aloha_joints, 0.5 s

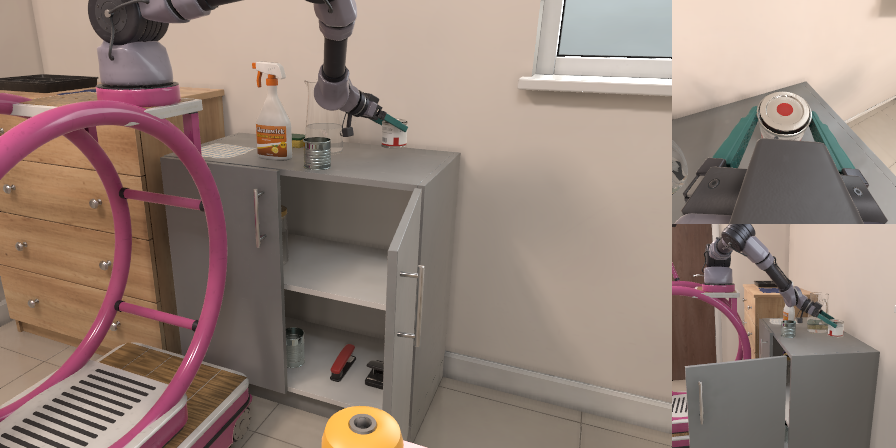R joints 83 75 48 115 13 -56 -40, 750 -533 893, 76 -44 -47, -50 -86 0, 70. Camera -766 -1034 1172, 86 39 -34, 41 -91 0
[1.452, 1.303, 0.841, 2.014, 0.226, -0.983, -0.694, 0.88]

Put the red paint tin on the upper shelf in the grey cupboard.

[1.695, 1.270, 0.813, 2.258, 0.090, -1.062, -0.661, 0.75]
